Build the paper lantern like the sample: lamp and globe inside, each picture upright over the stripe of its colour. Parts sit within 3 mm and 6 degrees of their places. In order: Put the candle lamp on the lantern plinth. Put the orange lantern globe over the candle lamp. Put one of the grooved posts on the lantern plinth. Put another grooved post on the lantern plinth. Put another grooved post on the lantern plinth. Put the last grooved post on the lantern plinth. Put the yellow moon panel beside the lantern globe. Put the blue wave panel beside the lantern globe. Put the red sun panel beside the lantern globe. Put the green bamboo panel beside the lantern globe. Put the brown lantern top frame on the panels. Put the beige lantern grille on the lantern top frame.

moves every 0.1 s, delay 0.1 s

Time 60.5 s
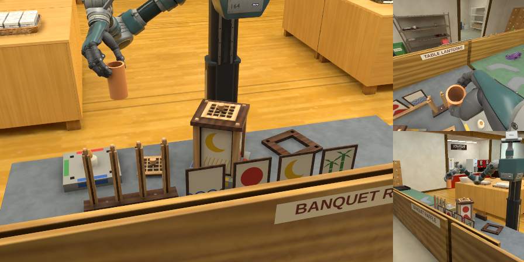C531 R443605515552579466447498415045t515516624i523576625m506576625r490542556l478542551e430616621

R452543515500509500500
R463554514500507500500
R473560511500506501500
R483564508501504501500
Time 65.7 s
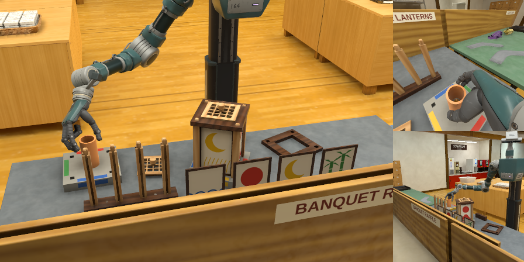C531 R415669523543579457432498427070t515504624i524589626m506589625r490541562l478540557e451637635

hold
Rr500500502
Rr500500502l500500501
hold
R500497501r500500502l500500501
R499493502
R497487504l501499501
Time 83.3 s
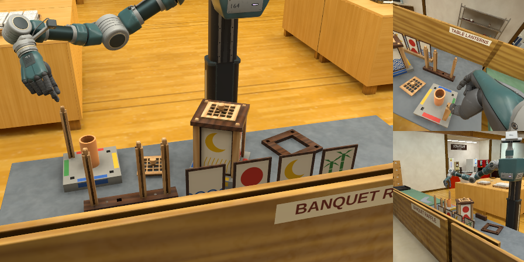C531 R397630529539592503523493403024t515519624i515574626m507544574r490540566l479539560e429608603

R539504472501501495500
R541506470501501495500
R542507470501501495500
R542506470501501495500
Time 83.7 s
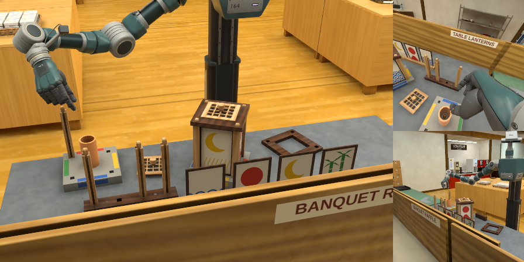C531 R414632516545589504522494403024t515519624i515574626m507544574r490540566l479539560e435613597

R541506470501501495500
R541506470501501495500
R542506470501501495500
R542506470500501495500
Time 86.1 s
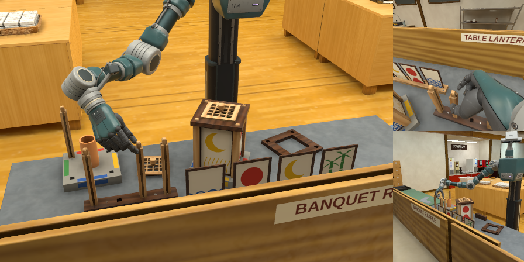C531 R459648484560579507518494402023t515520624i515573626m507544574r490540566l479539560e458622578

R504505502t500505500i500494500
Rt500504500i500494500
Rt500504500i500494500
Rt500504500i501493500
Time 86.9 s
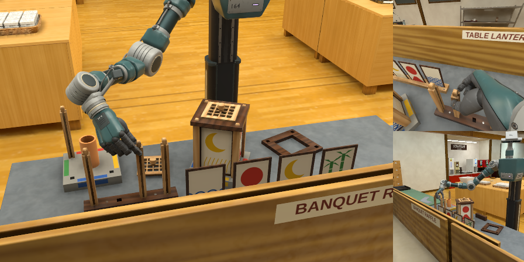C531 R461651484561579507518494402008t515529625i516560627m507544574r490540566l479539560e459623579

Rt503529488i505473486l501500497
Rm500500497r500500497
Rt503528489i503472487m500500497r500500497l501501497
Rm500500497
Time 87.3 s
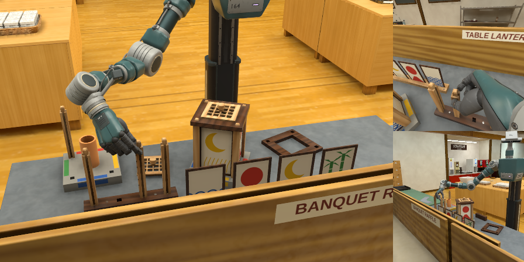C531 R461651484560579507518495402005t515531624i517559626m507544571r491540563l479539557e459623579

Rm500500497r500500497
R501495501m500500497r500500497l500500498
R501490501
R501485502m500500497r499501498l500500498
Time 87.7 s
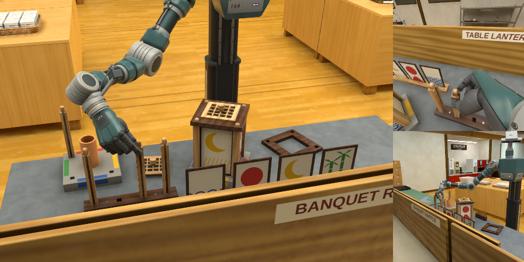C531 R461650484561579507518494402005t515531624i517559626m507544567r491540560l479540554e459623578

R501481502
R501477501
R501476501t504527489m500501498r500501499l500501499
R501481501
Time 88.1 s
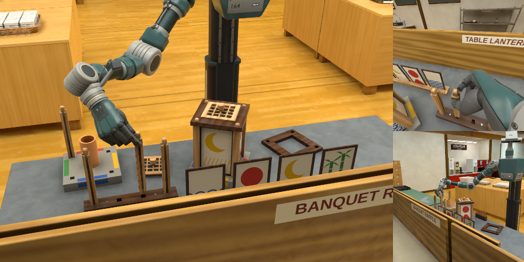C531 R461643484560579507518494402005t515531624i517559626m507544564r490540558l479540552e458622578

R500487501
Rr500501499l500501499
R501497502
hold
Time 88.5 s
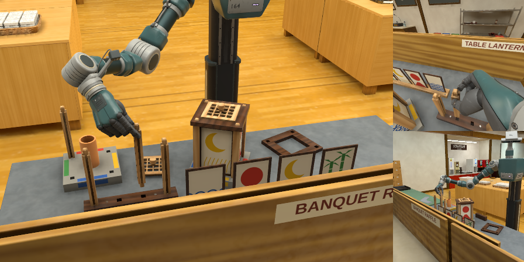C531 R461637484560579507518494402006t515531624i517559626m507545563r490541557l478541552e457620577

Rt505527489r499501499
hold
R500495502500501500500
R499491503500503500500
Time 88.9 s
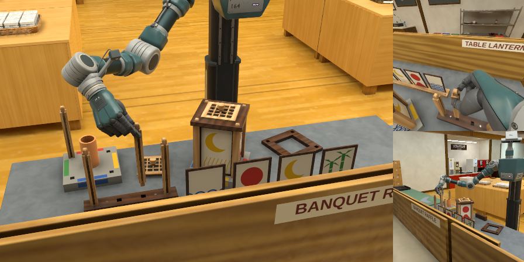C531 R461637484560579507518494402006t516531624i517559626m507545563r490542556l478542551e457621577

R496491507500508500500
R493494511500513500500
R491497514500516500500
R489499515500518500500
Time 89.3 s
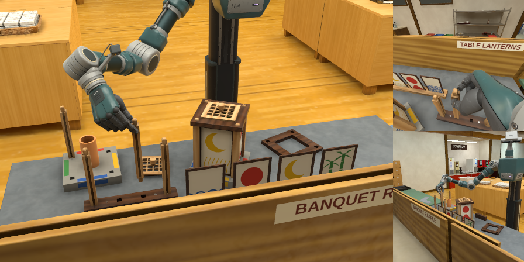C531 R459634486561579500507495400006t516531624i517559626m507545563r489542556l478542551e457624582

R489501515500519500500
R490502515500519500500
R490502515500519500500
R490502515500519500500
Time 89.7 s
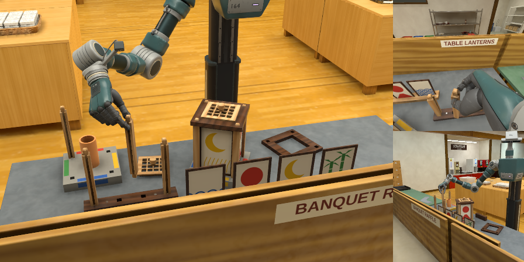C531 R454635492559579484480495402006t516531624i517559626m507545563r489542556l478542551e458632593

R490501515500519500500
R490501515500519501500
R490501515500519501500
R490502515500519500500
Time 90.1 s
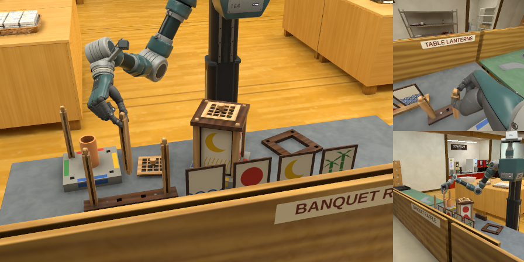C531 R449635497552579467453495412006t516531624i517559626m507545563r489542556l478542551e462639603

R490502515501519500500
R491501514501519500500
R491501514500519500500
R491501514500519500500
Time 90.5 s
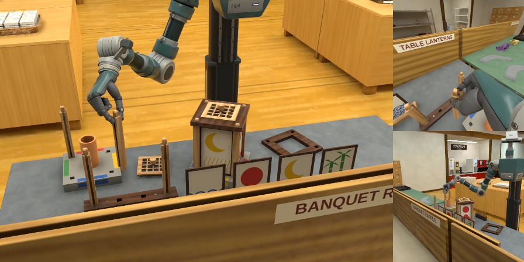C531 R444636503541579455430496429006t516531624i517559626m507545563r489542556l478542551e468644608

R491501515500519500500
R491501514500519500500
R491502514500519501500
R491502513500519501500
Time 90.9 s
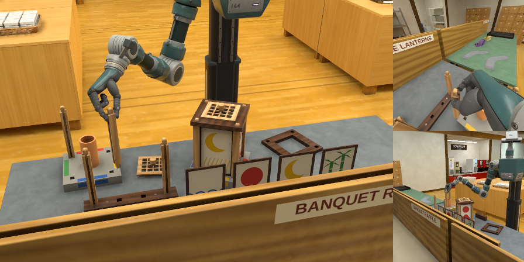C531 R439637508527579445412497452006t516531624i517559626m507545563r489542556l478542551e477647610

R492505512500516500500e511503504
R494509510500513500500e501502509
R496512507500508500500e499502510
R499511503e501502506
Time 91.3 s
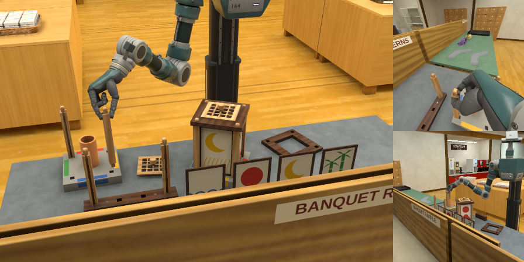C531 R435640513513579440403497475006t516531624i517559626m507545563r489542556l478542551e482649613

R501506501e501501503
hold
hold
hold
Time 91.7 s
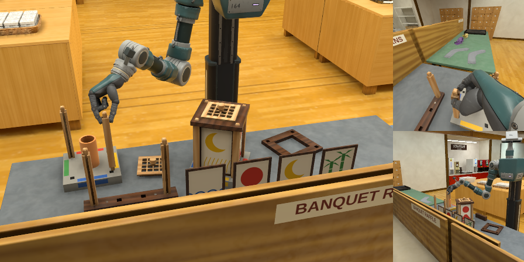C531 R434643513512579439403497477006t516531624i517559626m507545563r489542556l478542551e483650614

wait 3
R500500502500501501500e495499502
R499501502500502501500e492499504
R499501502500502501500e491499505
R500501502500502501500e492499504
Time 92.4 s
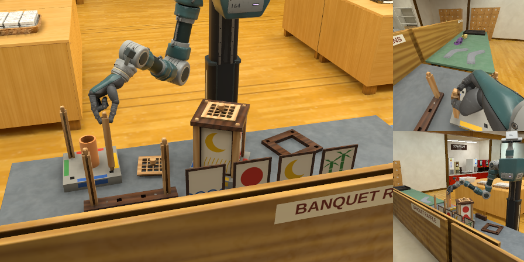C531 R434644513510579439402496479006t516531624i517559626m507545563r489542556l478542551e480649616

R500502502e495499503
R501504502
R501506501
R501507501
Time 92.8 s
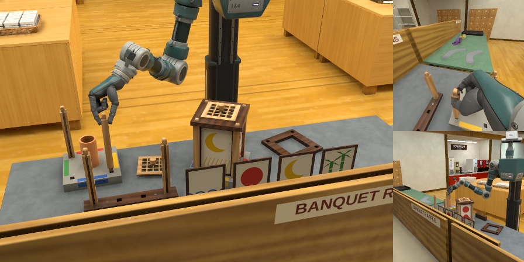C531 R433645514509579439402495480006t516531624i517559626m507545563r489542556l478542551e479649617

R501508501
R501508501
R501506501
R501504501
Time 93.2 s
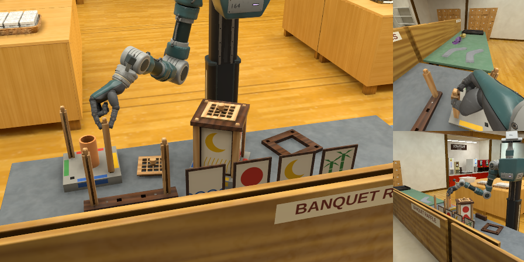C531 R433649514509579439402496480006t516531624i517559626m507545563r489542556l478542551e481650618

R501503502
hold
hold
hold
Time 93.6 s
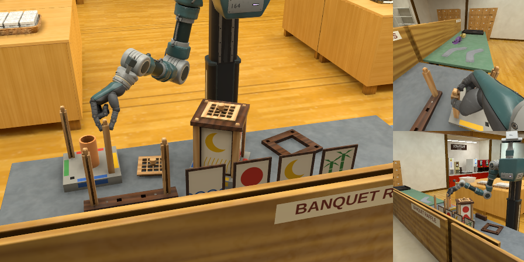C531 R434650514509579439402495480006t517531624i517559626m507545563r489542556l478542551e481650619

hold
Rt502514496i502485494
R501500501t499500500i500499500
Rt500499500i500501500
Rt500499500i500501500
Rt500499500i500502500
Rt500498500i500502500
Rt499492500i499510499m500499504r500500503l501498502
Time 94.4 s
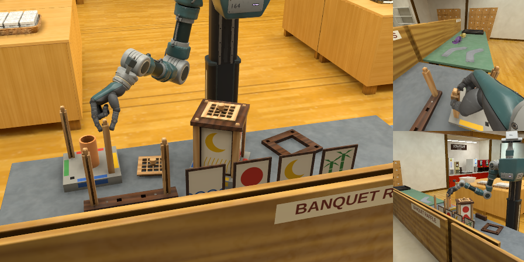C531 R434650514509579439402495480010t516529624i517562626m507545563r489542556l478542551e481650619

Rt499489500i499512499m500499506r500499503l500499502
Rt499493500i499510499r500498507l501498506
Ri499504500m499500506r500500505
Rm499500505r500499503l500499503
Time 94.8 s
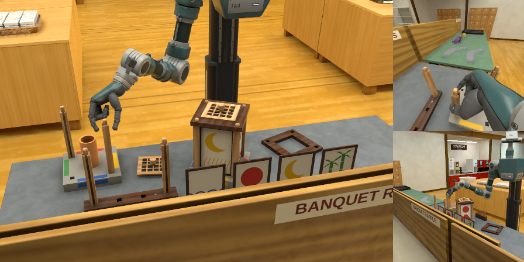C531 R434650514509579439402495480024t515520624i516573625m507544569r490541561l478540555e481650619

Rt500501500m500500505r500500502l500500502
Rm500500502r500500502l500500502
Rm500500502r500500502
Rm500500501r500500502
Rl501500501
hold
Rr500499501
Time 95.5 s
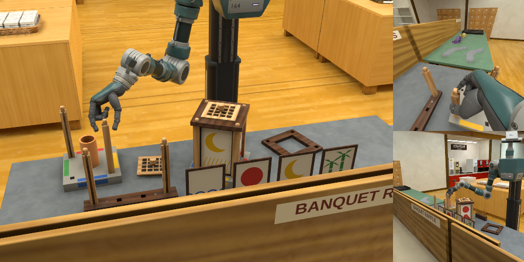C531 R434650514509579439402495480023t515520624i515574626m506544574r490541566l479539559e481650619

hold
R500496502
R500492504
R500484507
R499475510
R499469512500499500500t500499500i500501500
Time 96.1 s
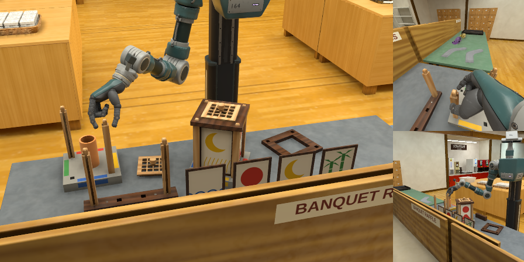C531 R433647515509579439402495480023t515520624i515574626m506544574r490540566l479539559e480650619

R501466511500497500500e483495496
R505470506500493500500
R509480500500487500500
R513490494500483500500
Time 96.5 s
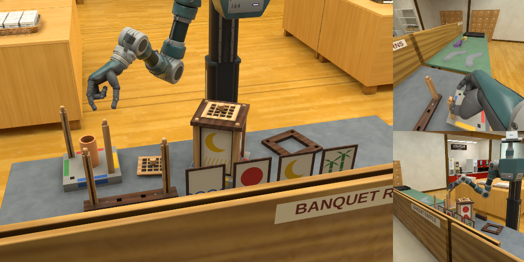C531 R434634519511579440403495475024t515520624i515574626m506544574r490540566l479539559e475648618

R515497489500482500500
R516502487500481499500
R516504487500481499500
R515503487500481500500
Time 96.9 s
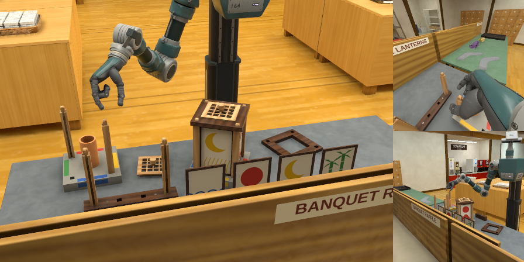C531 R441632514527579445413495451024t515520624i515575626m506544574r490540566l479539559e468646617

R516503486500481500500
R516503486499481500500
R516503486499481500500
R516503487500481500500
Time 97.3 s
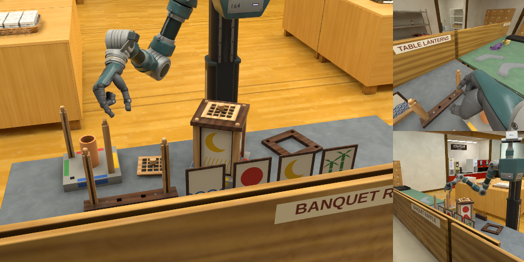C531 R448633508541579455431495428024t515520624i515575626m506544574r490540566l479539559e462643616

R516502487500482500500
R516502486500482500500
R517502486500481499500
R517503486500481499500
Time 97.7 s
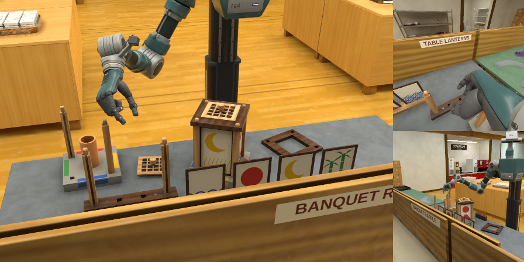C531 R455635502551580468453495412024t515520624i515575626m506544574r490540566l479539559e457639610

R517503486499481500500
R517502486499481500500
R517502487500481500500
R517502487500482500500
